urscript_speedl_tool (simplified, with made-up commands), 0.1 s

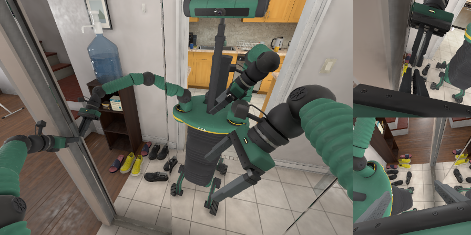R 97 355 253, -58 81 -1, 2 2 100, 110. L -535 546 604, 13 60 79, 99 0 -16, 6. Base. Camera 1548, 0 56 83, 100 0 0

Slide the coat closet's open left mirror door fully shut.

right: speedl(in_tool([0.000, 0.000, 0.000, 0.00, 0.00, 0.00]), a=5)
right: rq_move(0)
left: speedl(in_tool([-0.001, -0.020, -0.002, 0.00, 0.00, 0.00]), a=5)
left: rq_move(255)
set_base([0.000, 0.000, 0.00])
